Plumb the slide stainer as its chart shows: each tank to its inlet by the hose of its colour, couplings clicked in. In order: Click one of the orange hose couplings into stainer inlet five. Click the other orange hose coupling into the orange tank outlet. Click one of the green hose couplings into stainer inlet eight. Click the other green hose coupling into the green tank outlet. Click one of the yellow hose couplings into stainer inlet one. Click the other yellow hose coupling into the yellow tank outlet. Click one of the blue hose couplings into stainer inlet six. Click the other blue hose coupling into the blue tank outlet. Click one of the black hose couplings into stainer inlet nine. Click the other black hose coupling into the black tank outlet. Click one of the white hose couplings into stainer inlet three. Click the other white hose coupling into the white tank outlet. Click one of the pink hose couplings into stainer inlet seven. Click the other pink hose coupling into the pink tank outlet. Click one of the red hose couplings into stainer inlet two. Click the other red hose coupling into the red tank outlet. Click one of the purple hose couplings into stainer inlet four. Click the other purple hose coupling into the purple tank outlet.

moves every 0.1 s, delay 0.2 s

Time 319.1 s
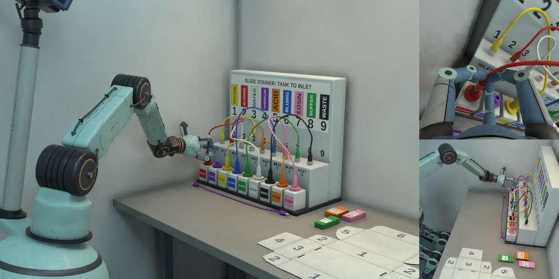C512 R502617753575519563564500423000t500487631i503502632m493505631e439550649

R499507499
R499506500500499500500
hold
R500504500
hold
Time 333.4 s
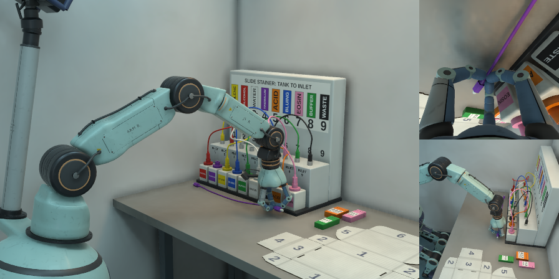C512 R552644660511599510576485563002t500486631i502502632m491506631e478544614

R474475484502511499500t500506497m507496495
R469482481501511501500i491494492
R465487479500511502500t500507497i490494492m508495495
R463489477500511503500t500508496i488493490m509494493
R461490476500512503500t500507496i490493491m508495494
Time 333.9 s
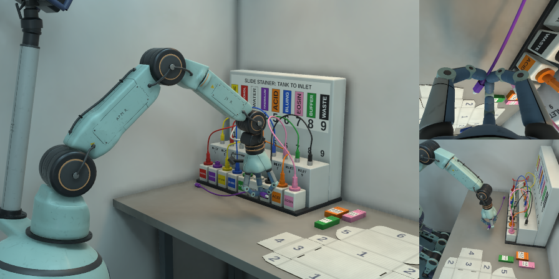C512 R538632651516598511587481545002t500486631i502502632m491506631e465524607

R459489475500513503500t500508495i488492489m510494492
R459489475500513502500t500510494i486491487m512493491
R458489474501513502500t500511493i485490485m513492489
R458489474501512501500t500512492i483490483m515491487
R458488474502512500500t500514491i481489481m516490486
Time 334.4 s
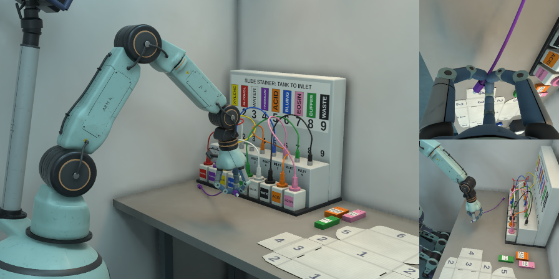C512 R515626638515599509596484523001t500487631i502501632m491505631e449509598

R458488475503513499500
R458487477505512497500t500512492i483490483m515491487
R461482490508510494500t500510493i484490485m513492489
R470477507512508492500t500509495i486491488m511493491
R492477529516507490500t500506497i490494492m507496495
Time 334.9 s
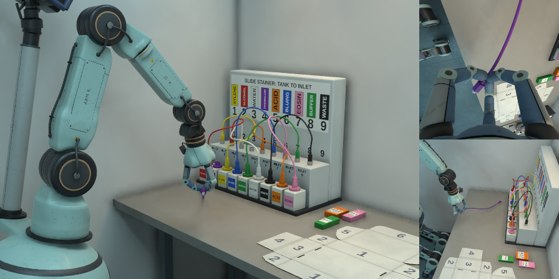C512 R493619627523596514597477499000t500488631i502502632m492505631e426499584

R513479547519507489500i489493491m508495494
R523480557522508488500t500508495i487492489m510494492
R524482557524508489500t500510494i486491487m512492490
R523483552524507490500t500511492i484490484m514492488
R521485547523505492500t500513491i481489481m516490485
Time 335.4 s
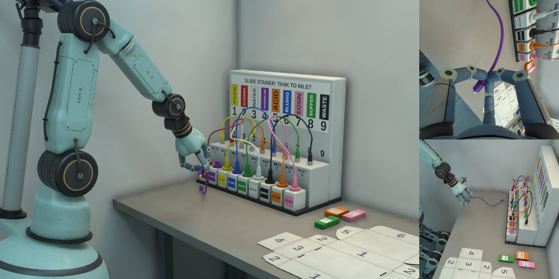C512 R498607650545579541589463474001t500487632i502502633m491505632e423498582

R519486547523504494500t500514490i481488480m517490484
R518486547523504495500m517490485
R521486547525504495500
R522487547525504495500
R523486548526503496500
